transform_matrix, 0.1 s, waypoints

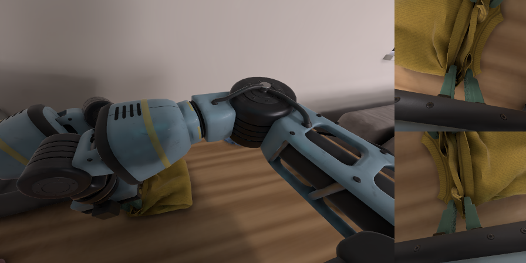R 433 97 803, 10 -16 -98, -5 -99 15, 16. L 548 87 802, -10 -17 -98, 3 99 -17, 16. Base. Head -16 38. Camera 242 -23 1166, 76 -21 -62, -27 -96 0
right matrix: 0.993 -0.055 0.101 0.433 -0.038 -0.986 -0.159 0.097 0.108 0.154 -0.982 0.803; gripper: 0.016
left matrix: -0.995 0.031 -0.097 0.548 0.047 0.985 -0.165 0.087 0.090 -0.169 -0.981 0.802; gripper: 0.016
base: 0.000 0.000 0.000
head: -0.275 0.668

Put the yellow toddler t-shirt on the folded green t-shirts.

right matrix: 0.993 -0.056 0.106 0.433 -0.040 -0.989 -0.144 0.099 0.113 0.139 -0.984 0.803
left matrix: -0.994 0.031 -0.102 0.547 0.047 0.986 -0.159 0.092 0.096 -0.163 -0.982 0.802
base: 0.000 0.001 0.000
